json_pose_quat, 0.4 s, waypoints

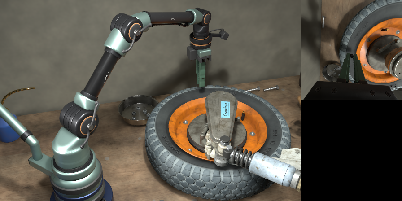R 513 -85 165, 1 0 -100, -61 -79 0, 10. Camera -546 -686 971, 64 49 -58, 58 -82 -6
{"arm": {"position": [0.513, -0.085, 0.165], "rotation": [0.001, -0.946, 0.324, -0.004], "gripper": 0.010}}

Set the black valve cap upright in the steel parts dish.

{"arm": {"position": [0.436, 0.041, 0.161], "rotation": [0.003, -0.946, 0.325, 0.000], "gripper": 0.007}}
